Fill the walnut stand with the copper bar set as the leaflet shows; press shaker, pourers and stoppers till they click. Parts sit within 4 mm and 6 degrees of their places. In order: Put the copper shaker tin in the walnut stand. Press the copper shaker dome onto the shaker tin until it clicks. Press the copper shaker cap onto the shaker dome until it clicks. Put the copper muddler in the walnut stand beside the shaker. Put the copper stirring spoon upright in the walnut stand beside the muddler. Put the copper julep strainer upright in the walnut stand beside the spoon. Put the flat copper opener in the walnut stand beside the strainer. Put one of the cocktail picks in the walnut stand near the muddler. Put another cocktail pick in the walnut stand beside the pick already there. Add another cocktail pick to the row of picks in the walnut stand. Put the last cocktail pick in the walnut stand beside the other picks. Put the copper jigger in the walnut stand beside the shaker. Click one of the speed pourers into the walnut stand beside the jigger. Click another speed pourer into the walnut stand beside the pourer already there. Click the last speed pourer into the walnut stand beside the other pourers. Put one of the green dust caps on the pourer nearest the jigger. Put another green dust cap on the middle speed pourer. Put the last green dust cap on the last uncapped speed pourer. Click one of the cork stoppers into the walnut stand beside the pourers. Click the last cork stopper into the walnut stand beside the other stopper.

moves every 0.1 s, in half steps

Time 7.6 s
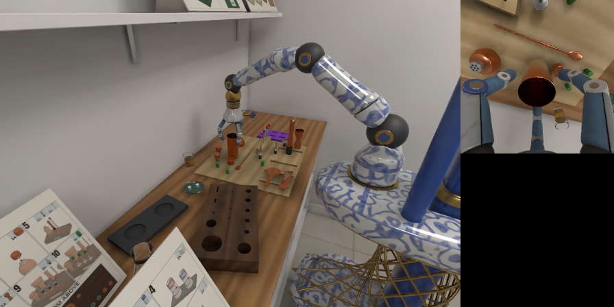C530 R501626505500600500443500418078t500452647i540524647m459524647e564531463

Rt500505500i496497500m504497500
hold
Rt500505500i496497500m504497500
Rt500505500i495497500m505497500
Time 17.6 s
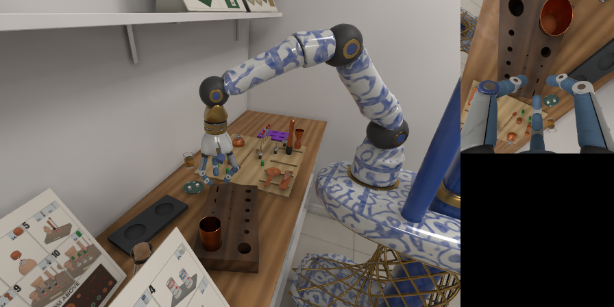C530 R489604399500600500406500534034t500473646i521512645m479512645e565517409

R517484613t500500501i501501501m498501501
R518488615i503502501
R517492613m498501501
R517492613
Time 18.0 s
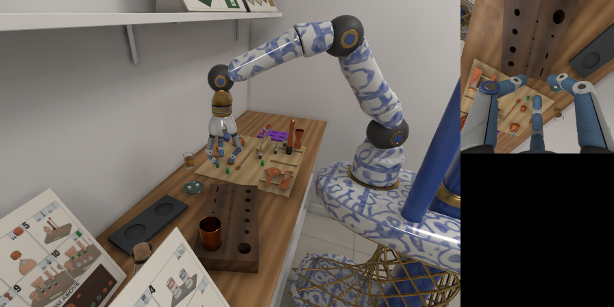C530 R492601423500600500406500534039t500472647i524514646m476514647e569512419

R516494615e509494533
R518498617
R517500613
R518502615
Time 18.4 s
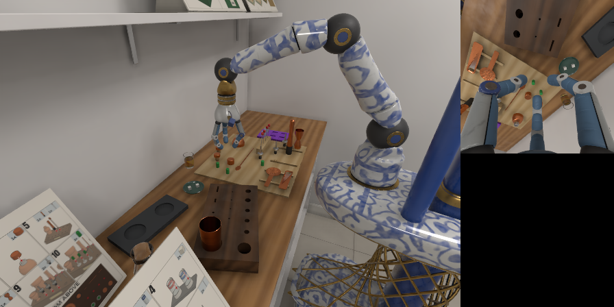C530 R496601447501600500406501534039t500472647i524514646m476514647e570511427

R518504615
R518504615
R517506613
R517508613502500502500
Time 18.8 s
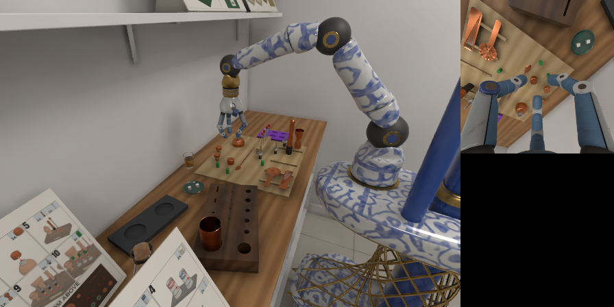C530 R499602471501600500406501534039t500472647i524514646m476514647e569514436

R517510613
R517512613
R518514615
R517518613
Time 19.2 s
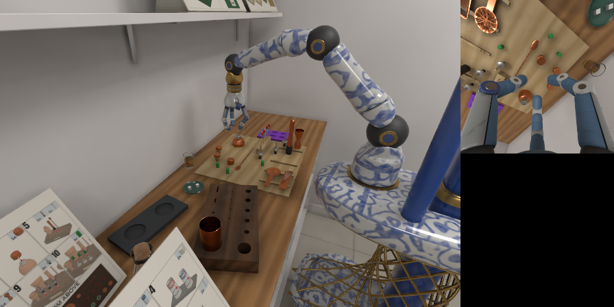C530 R503605495500600500406500534039t500472647i524514646m476514647e567519447

R517520613
R517522611
R517528611
R517534609
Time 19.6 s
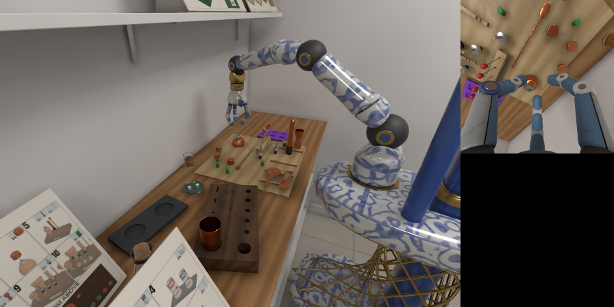C530 R506610518500600500406500534039t500472647i524514646m476514647e564529461

R516542603
R515550595
R512558575
R507560550
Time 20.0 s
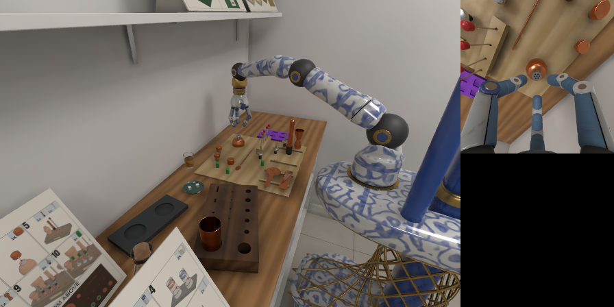C530 R509621536500600500406501534039t500472647i524514646m476514647e563546475

R501548524
R499532508
R500514502
hold
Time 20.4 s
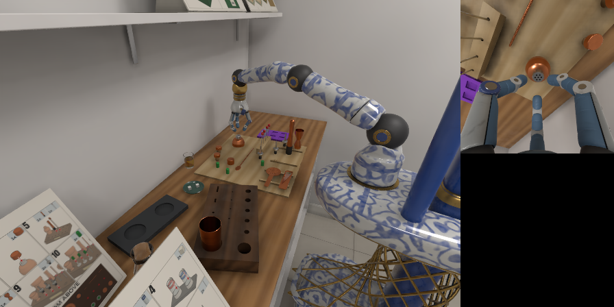C530 R509627538500600500406500534039t500472647i524514646m476514647e562551478

hold
hold
hold
R498508500
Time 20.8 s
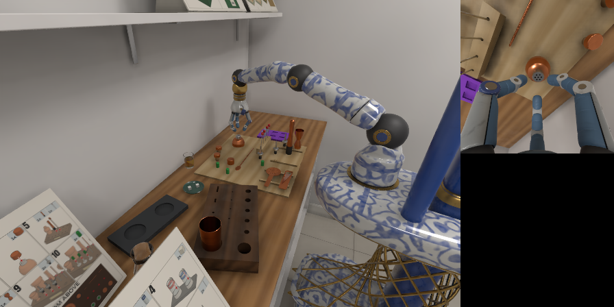C530 R509627538500600500406500534039t500472647i524514646m476514647e562551477

R496516501
R496524501
R496528501
R498532500
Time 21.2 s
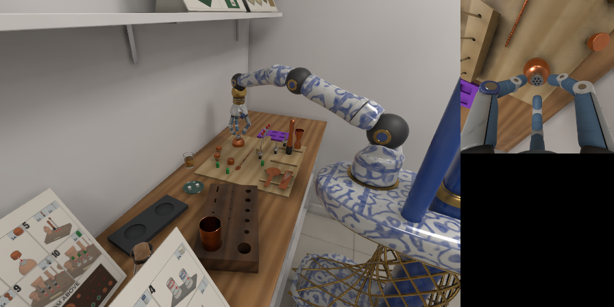C530 R508633538500600500406500534039t500472647i524514646m476514647e562554478

R500532500
R500526500
R500520500
hold
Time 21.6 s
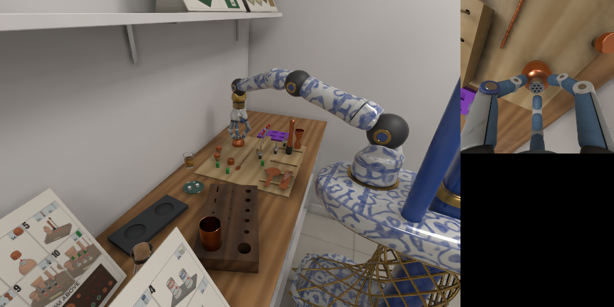C530 R508638538500600500406500534039t500472647i524514646m476514647e561556478

hold
hold
Rt500504500i498499500m503498500
Rt500506500i496498500m505497500
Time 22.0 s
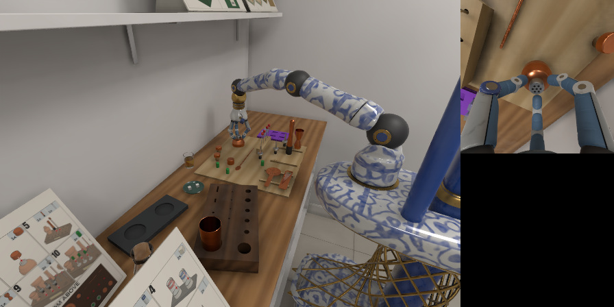C530 R508638538500600500406500534036t500474647i523514646m477513647e561556478

Rt500506500
Rt500506500i496498500m505497500
Rt500506500i496498500m505497500
Rt500506500i496498500m505497500
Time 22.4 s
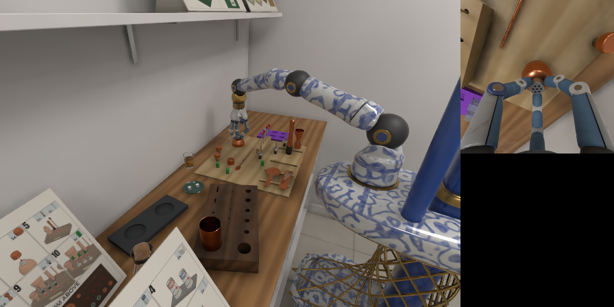C530 R508638538500600500406500534024t500481647i519511646m483510647e561556478

R500500500t500501499i496498500m501499499
Ri496497500
Ri496497500
Rt500506498i497498498m507496497
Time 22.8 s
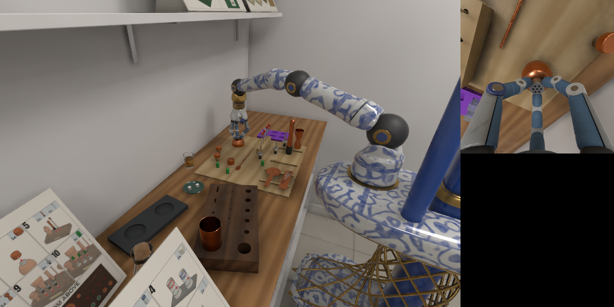C530 R508638538500600500406500534022t500481647i516509647m482510647e561556479

Rt500510497i493496496m512494496
Rt500511496i492496495m512493495
Ri491495495
Rt500508497
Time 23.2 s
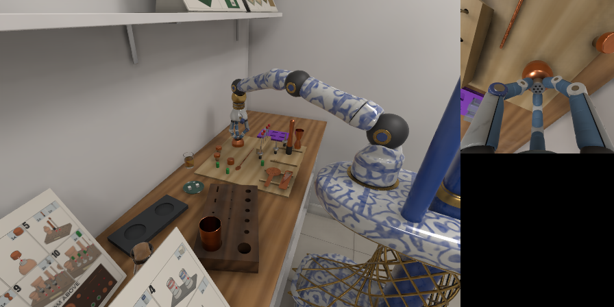C530 R508638538500600500406500534020t500483647i516509646m484510647e561556479

hold
hold
R500486498
R499468494
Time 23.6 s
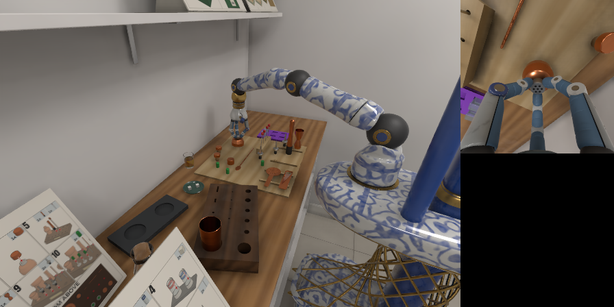C530 R508636538500600500406500534020t500483647i516509646m484510647e561556478

R497442476500496500500
R494426454500492500500
R490424429500488500500
R488432413500484500500t500510496i489494495m512492494
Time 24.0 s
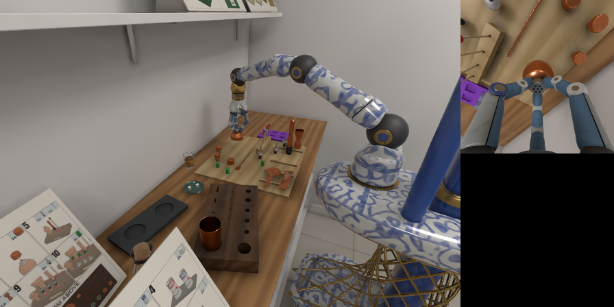C530 R507622527499600501404499528020t500483647i516509646m484510647e562542471

R487442401498482498500t500511495i488493494m513491493e505424433
R484448397498482498500t500512494i487493493m514490492
R484454395498482498500
R486458395500482498500
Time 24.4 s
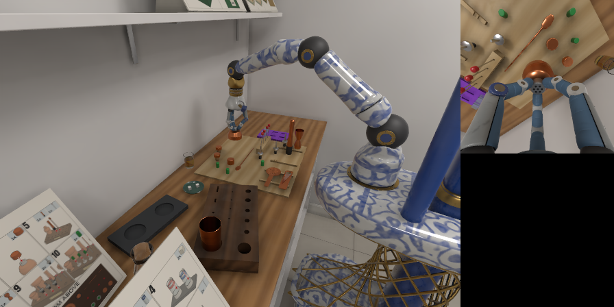C530 R504612506499600500401499515019t500484646i515510646m484510647e564527458

R486460395500482498500t500511495
R483462393498480500500
R483464391498480500500
R483468391500480498500
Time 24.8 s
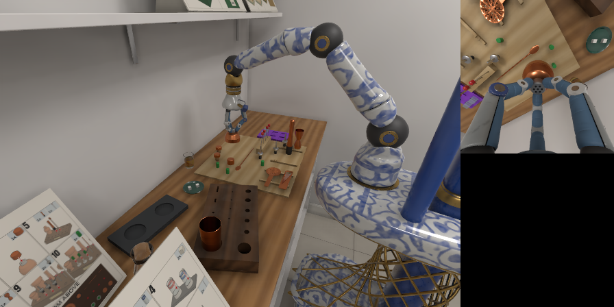C530 R501604483499600501400499501019t500484647i515510646m484510647e568517446

R483470391500482498500
R483470391498482500500t500509496i490494495m512491494
R485472391498480500500t500507497i492495496m510493495
R485474389500480498500
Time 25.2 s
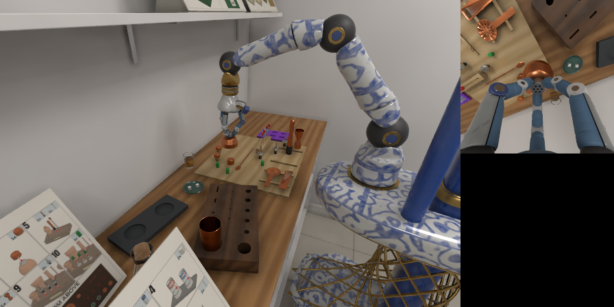C530 R497598460499600501401499487020t500483647i516510646m484510647e572512436

R485476389500480498500
R485476389498480500500
R483478391498480500500t500509496i491495495m511492494
R483480389498482500500t500508497i491495496m510493495
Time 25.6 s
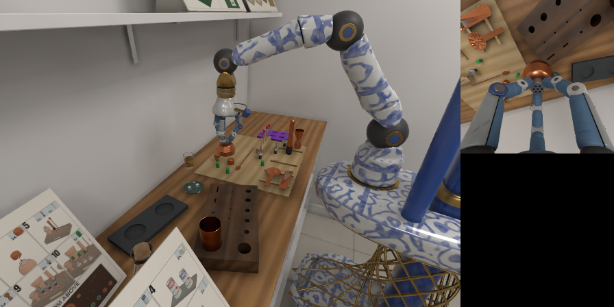C530 R494593437499600501404500473020t500483647i516509646m484510647e573510428

R483484387500480500500
R485484387500480500500
R485486389498480500500
R483488389498480500500
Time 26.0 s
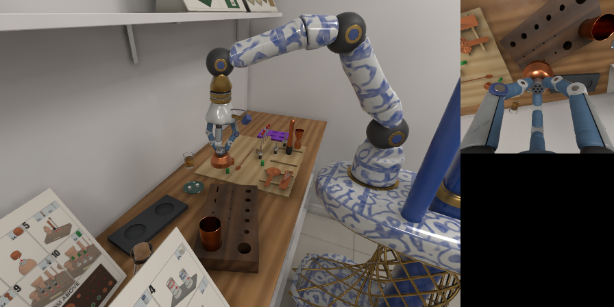C530 R491590413499600500409500459020t500483647i516509646m484510647e571511421

R483492389500480500500
R485494387500480500500
R485500387498480500500
R485504387498480500500
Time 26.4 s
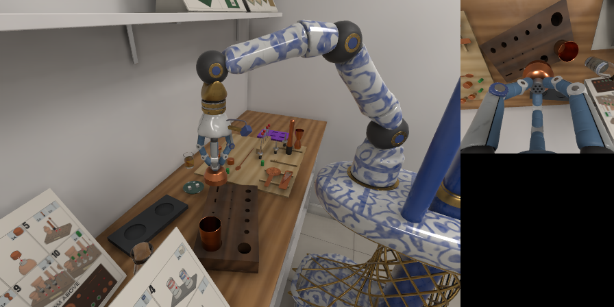C530 R487590389500600500416500446020t500483647i516509646m484510647e566515413

R483514391500482500500
R484526397500482502500t500508496
R487540421498486502500
R493548448498490500500t500509496i490494495m511492494
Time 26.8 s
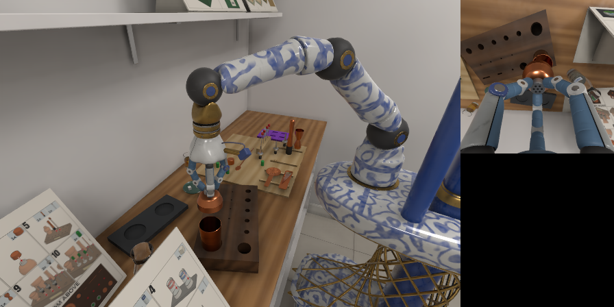C530 R484596370499600501422500437020t500483647i516510646m484510647e560523403

R496542474t500510495i489493494m513491493
R499530490t500509496i490494495m511492494
R500514498t500508497i491495496m510493495
R500504502
